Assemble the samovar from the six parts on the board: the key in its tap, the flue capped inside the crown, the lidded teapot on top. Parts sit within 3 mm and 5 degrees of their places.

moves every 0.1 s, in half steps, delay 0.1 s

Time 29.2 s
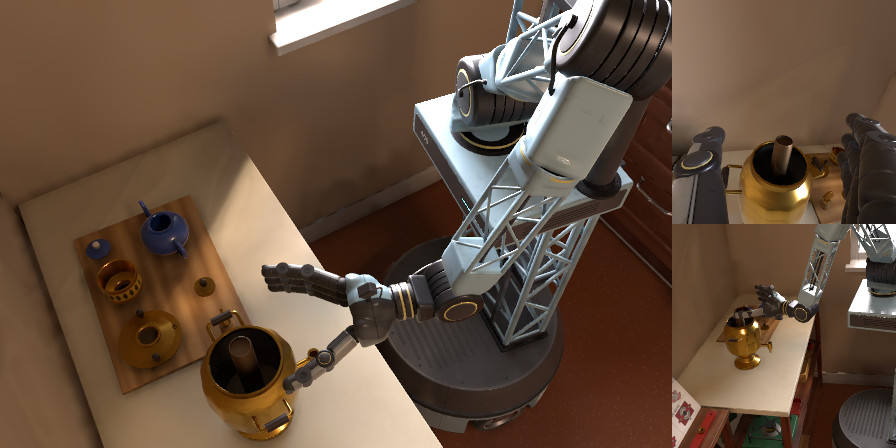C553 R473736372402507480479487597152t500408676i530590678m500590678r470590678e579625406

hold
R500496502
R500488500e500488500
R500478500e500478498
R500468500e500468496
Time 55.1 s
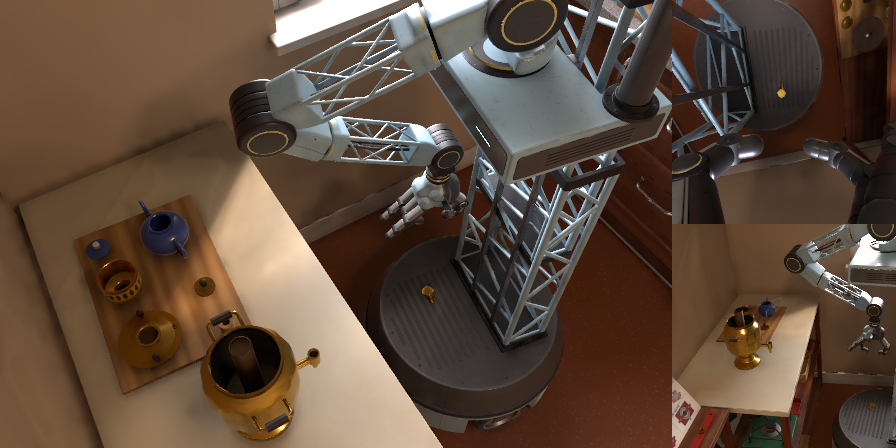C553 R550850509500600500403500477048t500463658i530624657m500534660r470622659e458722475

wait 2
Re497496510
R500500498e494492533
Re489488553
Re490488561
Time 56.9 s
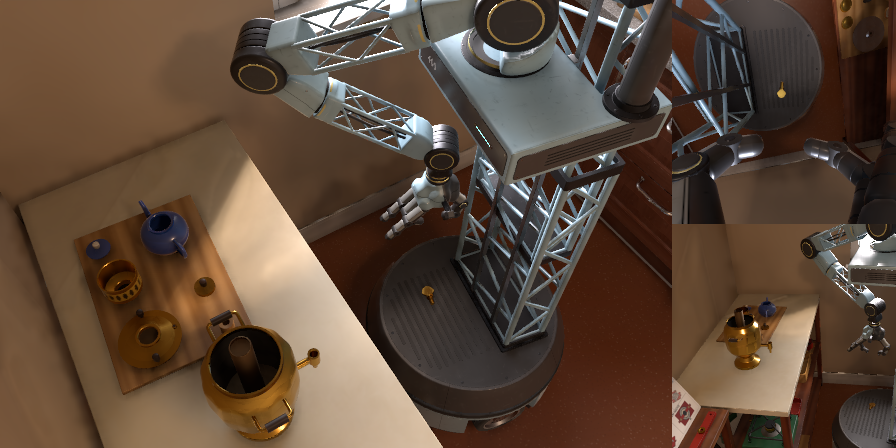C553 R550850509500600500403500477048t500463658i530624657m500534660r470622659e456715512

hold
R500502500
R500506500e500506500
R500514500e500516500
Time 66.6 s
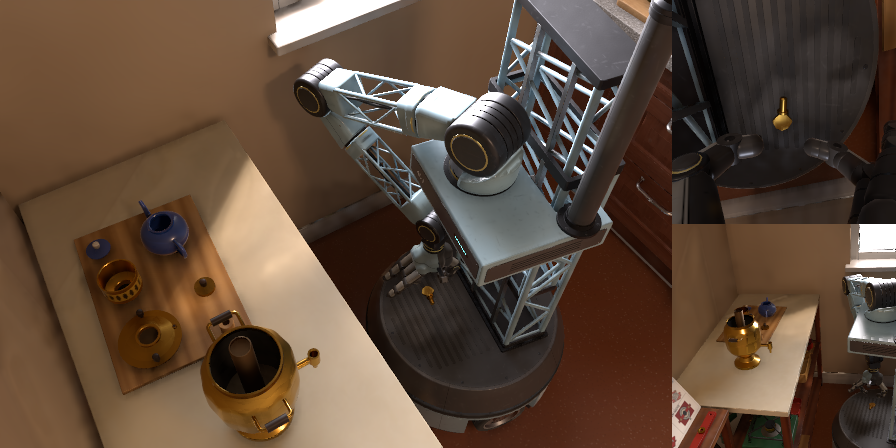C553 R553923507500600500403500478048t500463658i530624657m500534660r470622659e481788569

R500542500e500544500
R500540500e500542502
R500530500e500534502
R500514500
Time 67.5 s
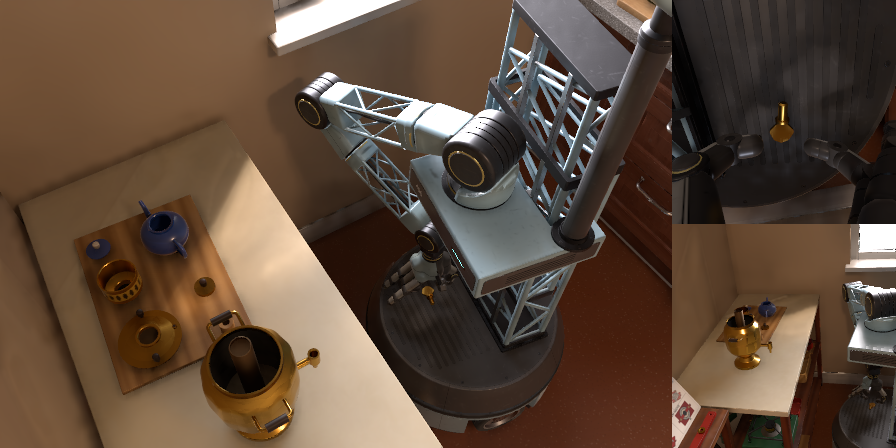C553 R553933507500600500403500478048t500463658i530624657m500534660r470622659e481799569

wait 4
R500512502
R501524504
R501528504500498500500
R502524502
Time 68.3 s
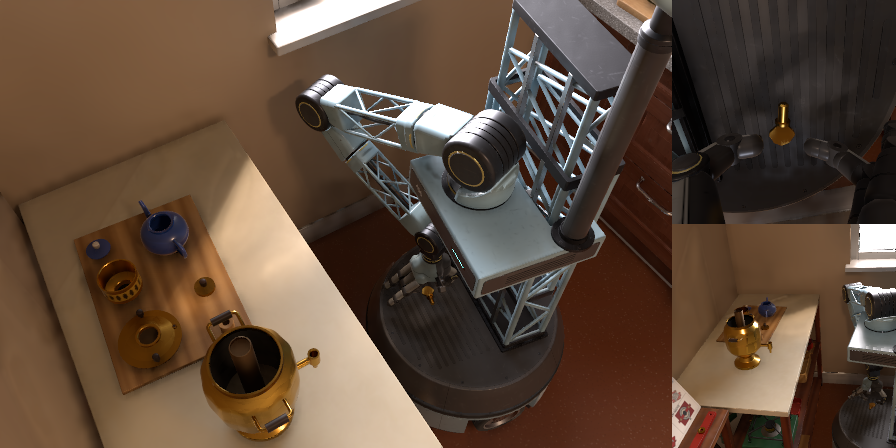C553 R553936507500600500403500478048t500463658i530624657m500534660r470622659e481801569

R500520502
R502518500
R500516500e508512503
R500512500
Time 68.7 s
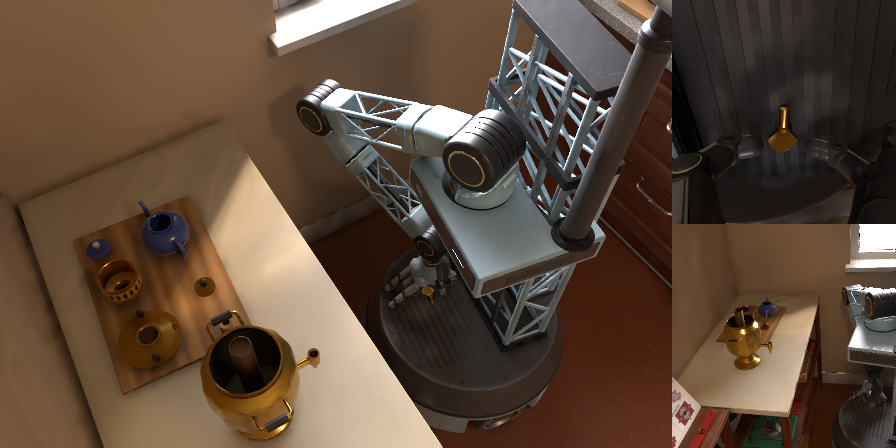C553 R554941508500600500403500477048t500463658i530624657m500534660r470622659e481804568

hold
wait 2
Rt500503500m500497500r500503497
Rt500505500m500495500
Rt500504500
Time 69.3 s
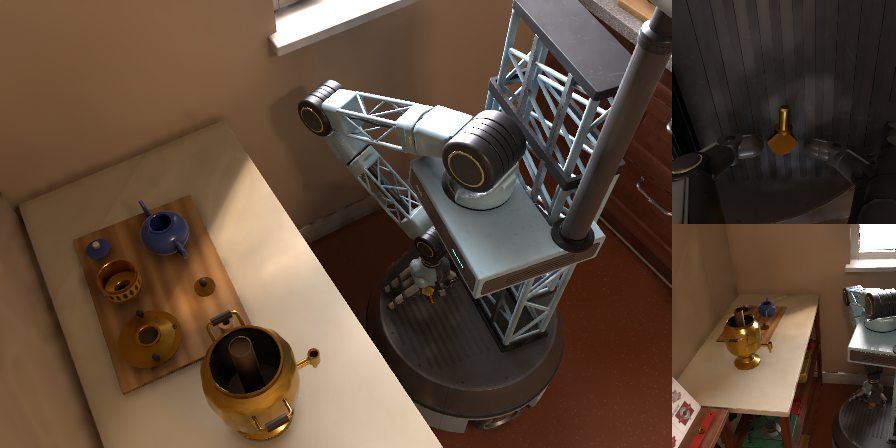C553 R554942508500600500403500477045t500464658i530624657m500533660r470622660e482805568

Rt500503500m500495500r500503497
Rt500505500m500495500
Rt500505500m500495500
Rm500495500
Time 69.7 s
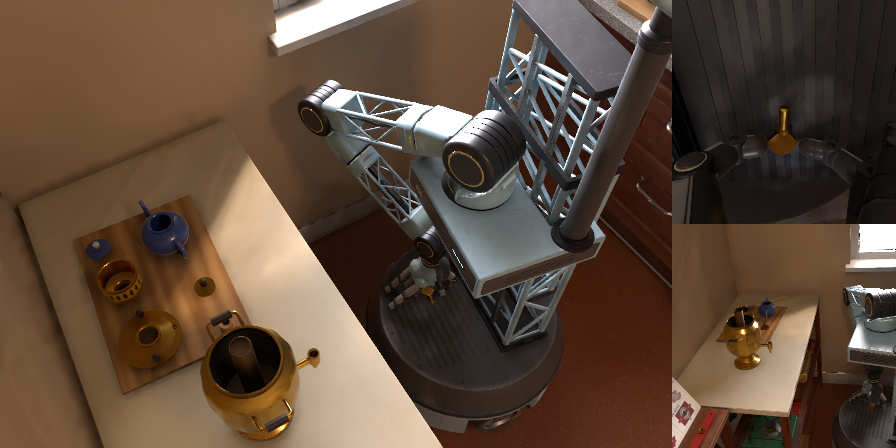C553 R554942508500600500403500477034t500469658i530624657m500527660r470621660e482805568

Rt500498500m500495500
Rt500499499m500499499
Rt500502499i500495504m500496498r500501499
Ri500493506r500497503
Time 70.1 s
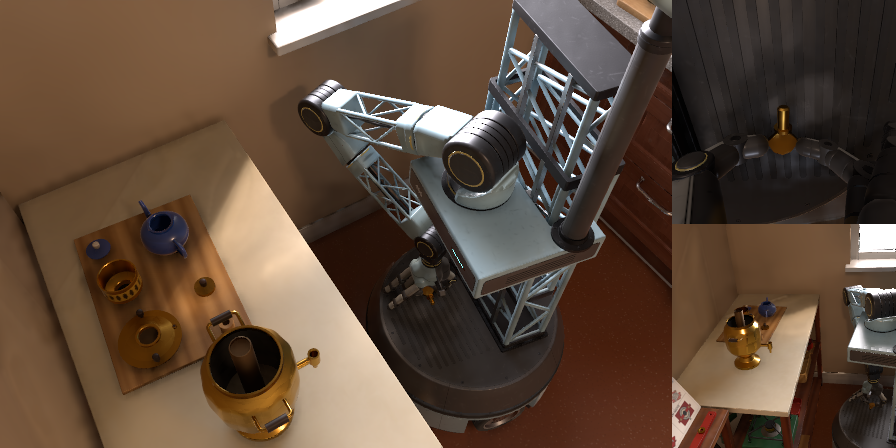C553 R553942508500600500403500477032t500469658i530624657m500524660r470621661e482805568

Rt500504499i500492506m500495498r500494504
Ri500492506r500494504
Ri500492506r500494504
Ri500492505r500492505
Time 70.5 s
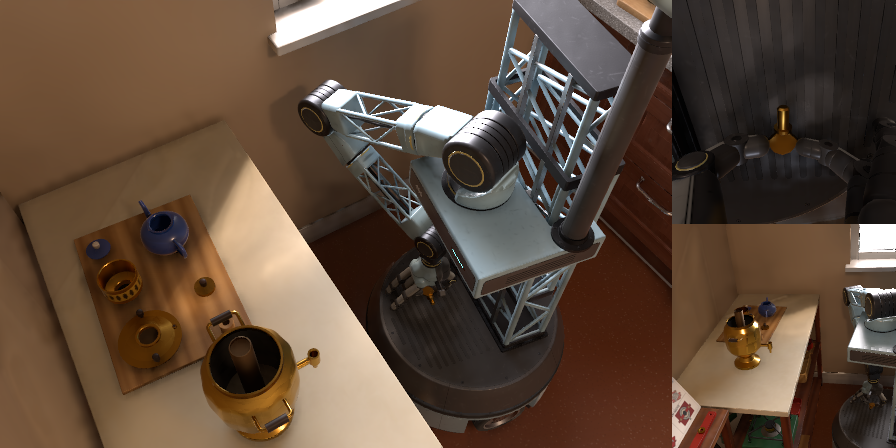C553 R553942508500600500403500477031t500470658i530614665m500524660r470614665e482805568

Ri500492505r500492505
Ri500492505r500492505
Ri500492505r500492505
hold
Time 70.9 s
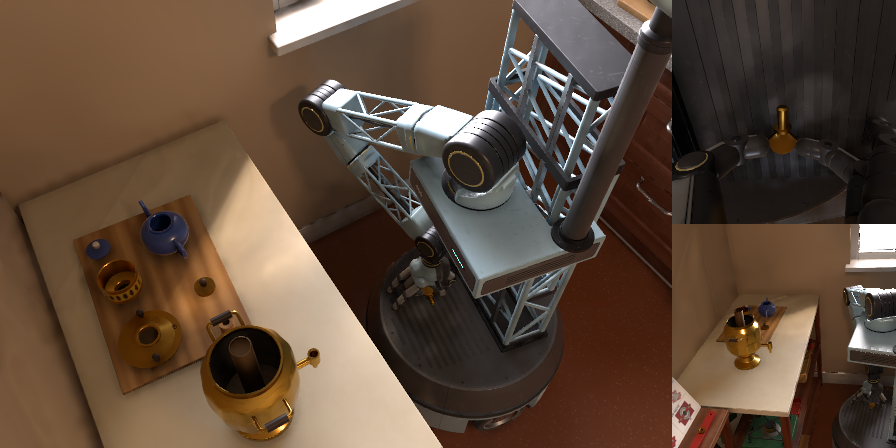C553 R553941508499600500403499477030t500470658i530609669m500524660r470610668e482805569

Ri500492504r500492505
hold
R504500500
R504494500
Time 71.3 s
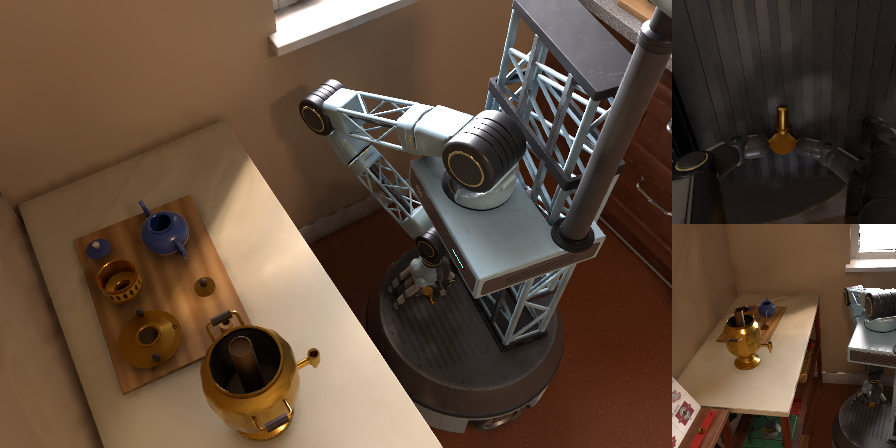C553 R553941508499600500403498477030t500470658i530606670m500524660r470608670e483805569

R502488500
R500486502
R500484500
R500484500
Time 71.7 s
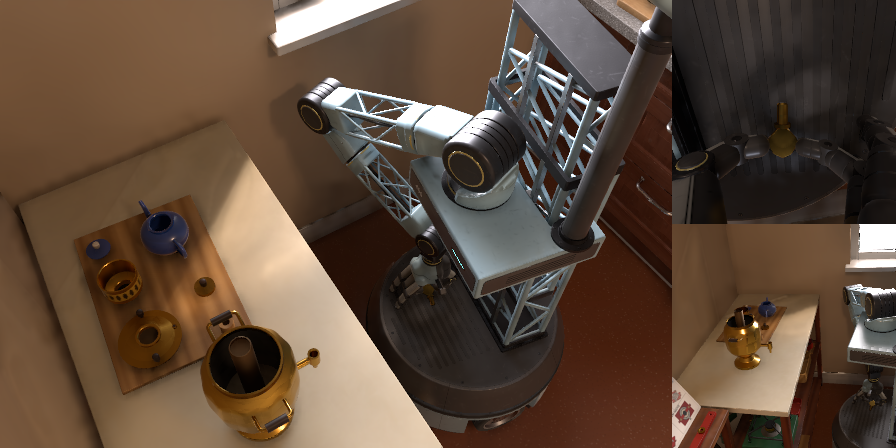C553 R553939508500600500403500477030t500470658i530601673m500524660r470602673e482804569

R500488500
R500494500
hold
hold
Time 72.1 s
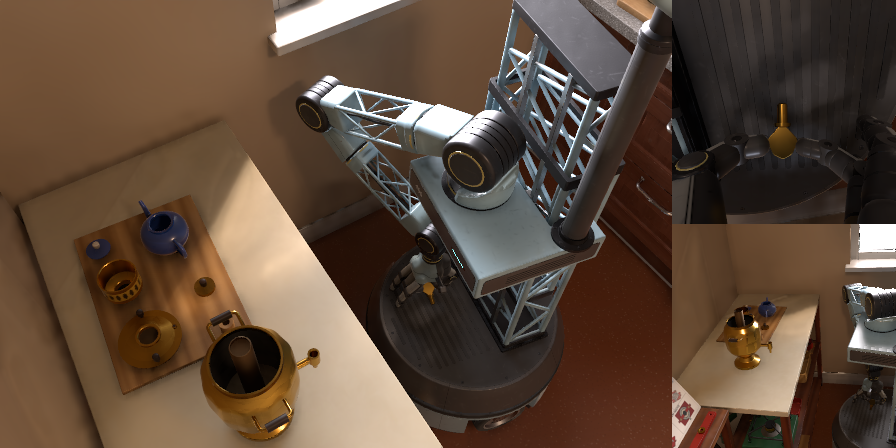C553 R554937508500600500403500477030t500470658i530601673m500524660r470602673e481802569

R500492500
R500486500
R500484500
R500484500
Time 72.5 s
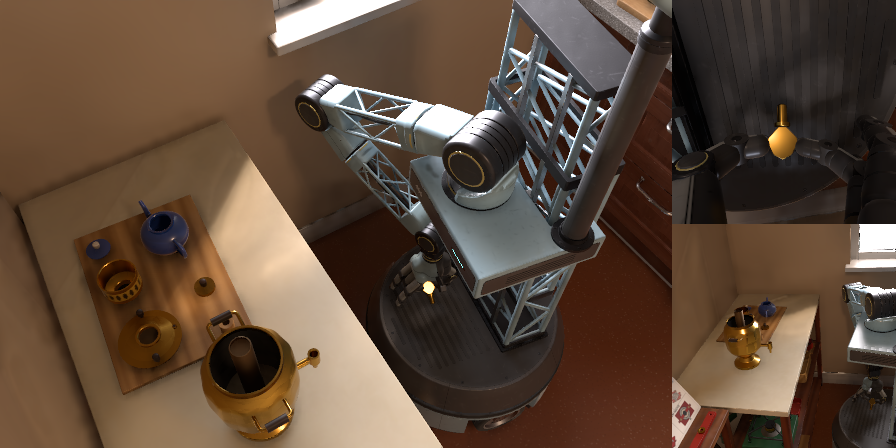C553 R554935508500600500403500477030t500470658i530601673m500524660r470602673e481801569

R500484500
R500484500e503492504
R500484500
R500484500
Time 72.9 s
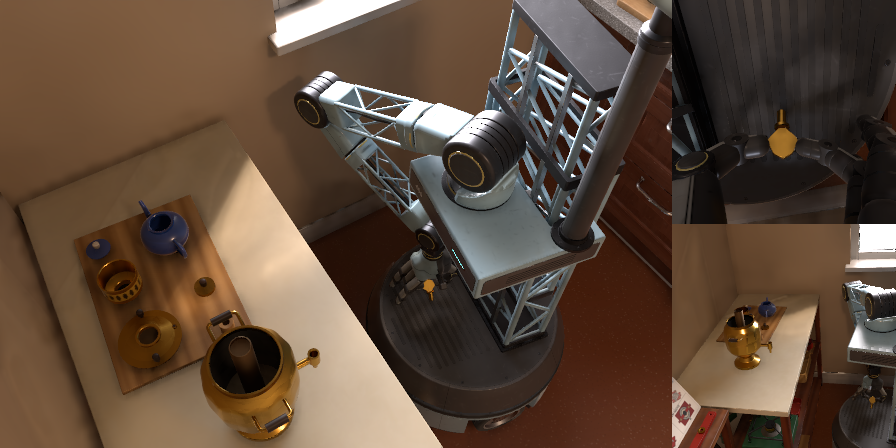C553 R554932508500600500403500477030t500470658i530601673m500524660r470602673e480799569

R500484500
R500484500t500503499i500499501m500496500r500499500
R500486500t500503500m500497500
R500486500r500499500
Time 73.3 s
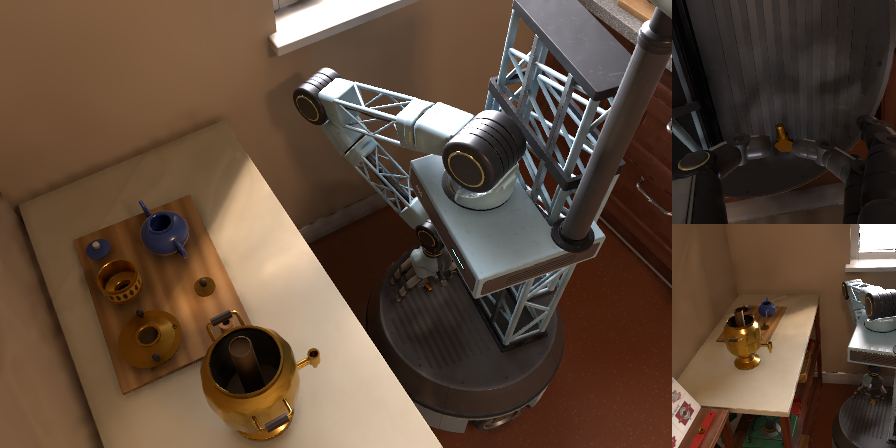C553 R553928508500600500403500477023t500473657i530601673m500520658r470601673e480796570

Rt500502501i500524483m500500502r500524483
Rt500504501m500497502
Rt500505500
R500500500t500505500i500507495m500495500
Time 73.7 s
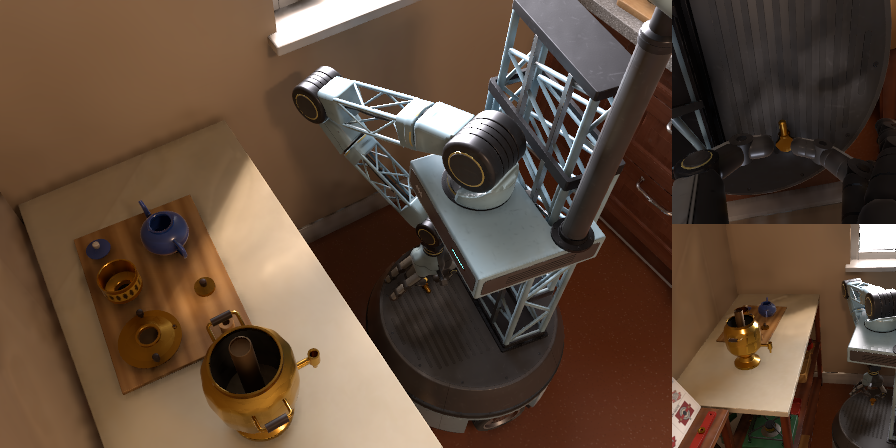C553 R554927508500600500403500477018t500476658i530621660m500517660r470621660e479795570

Rt500505500m500495500
Rt500504500m500495500
Rt500504500m500495500
Rt500504500m500495500
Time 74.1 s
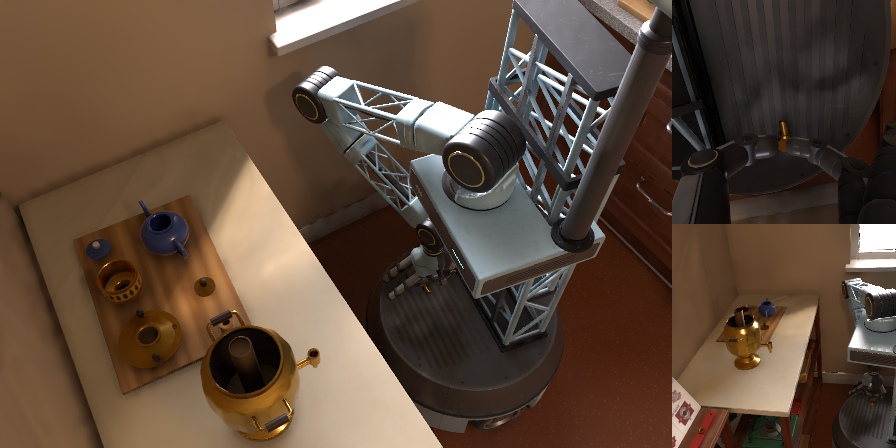C553 R554927508500600500403500477007t500482658i530625657m500512660r470624657e479795570

Rt500505500m500496500
Rt500505500
Rt500505500
Rt500505500
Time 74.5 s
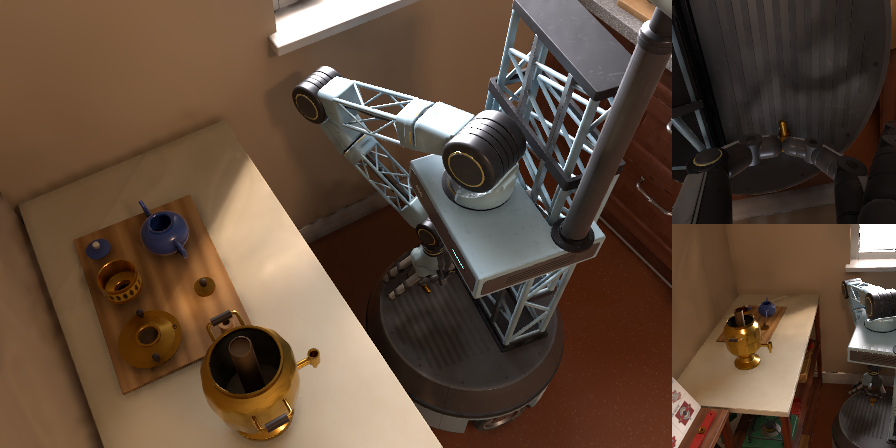C553 R554927508500600500403500477000t500486659i530625657m500508661r470624657e479795570

Rt500501498i500499500m500497498r500499501
Rt500501498i500496503m500495498r500496503
Rt500501498i500495504r500495504
Ri500498502m500496498r500495504
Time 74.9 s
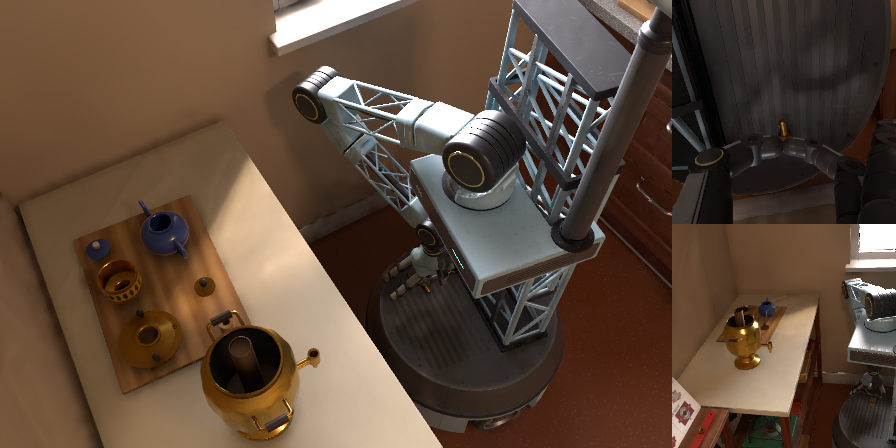C553 R554927508500600500403500477000t500487658i530618663m500507660r470622659e479795570

Ri500501499r500496503
Ri500502499r500496503
Rr500496503
Ri500501499m500498498r500497503
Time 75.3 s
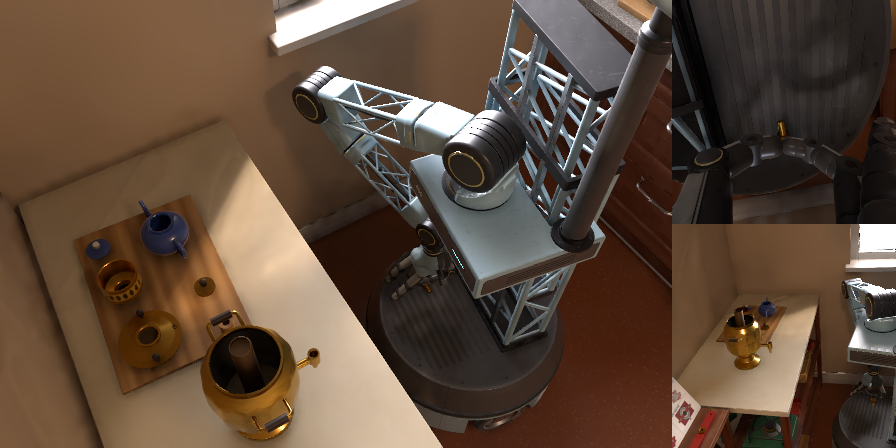C553 R554927508500600500403500477000t500487658i530616665m500507660r470617662e479795570

Rt500501499i500499500r500497503
Ri500498502r500496503
Ri500496502r500495503
Ri500496503
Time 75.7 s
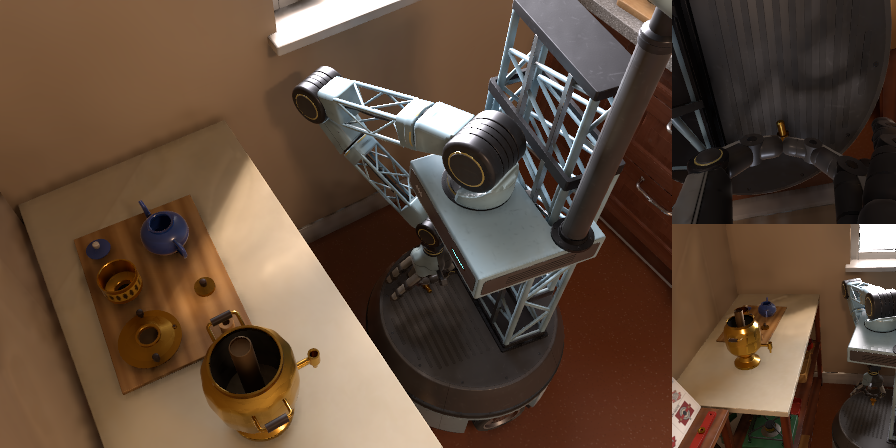C553 R554927508500600500403500477000t500487658i530615665m500507660r470613666e479795570

Ri500498501
Ri500498501
Rm500498499
hold
